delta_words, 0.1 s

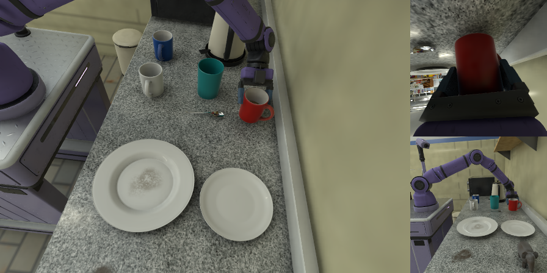R 207 526 524, -1 71 -71, 100 -1 -2, 77. Camera 607, 7 82 58, 100 -9 0

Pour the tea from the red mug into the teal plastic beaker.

R left 3 up 38 away 7 cw 4 close 10
